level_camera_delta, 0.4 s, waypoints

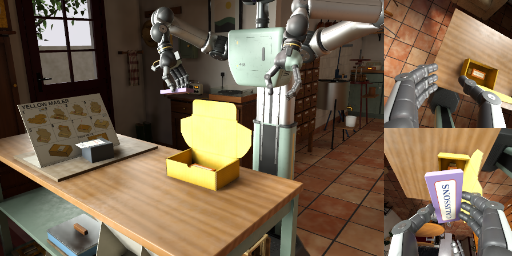R -61 157 1250, 28 92 -28, 52 10 85, 50, tips 0 -35 144, 23 32 146, 0 33 147, -23 28 146. L 292 156 1052, -29 91 -29, -90 -15 41, 40, tips 0 30 145, 23 -28 147, 0 -28 146, -23 -28 146. Base. Camera 510, -1 25 97, 100 3 0

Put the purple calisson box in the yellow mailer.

R498500502500500499485t500516496i500490498m500487497r500496499 L498499502500500500500t500500500i500500500m500500500r500500500 B496532512
